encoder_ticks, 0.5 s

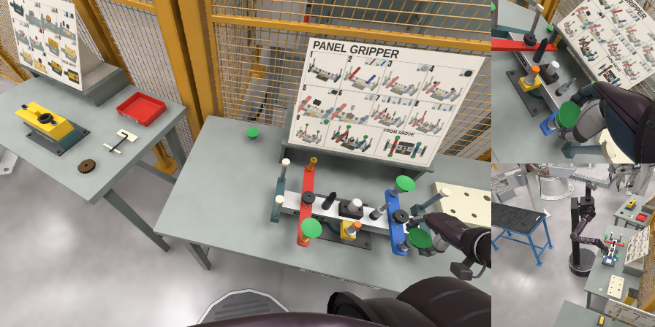R joints -50 31 53 121 66 -62 -18, 225 -438 152, -1 0 -100, 100 -3 -1, 37, tips 12 12 104, 21 61 105, 5 61 105, -9 36 47, -19 35 43. Torso joints 807. Base. Head -8 55. Camera 120 -14 690, 57 -8 -82, -14 -99 0
1484,2406,2650,3430,2798,1338,1838,37,12,12,104,21,61,105,5,61,105,-9,36,47,-19,35,43,807,0,0,2048,1956,2673

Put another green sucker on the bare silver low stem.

1491,2397,2636,3419,2787,1355,1824,22,14,22,103,19,56,104,5,56,104,-9,35,47,-18,35,43,807,0,0,2048,1957,2673
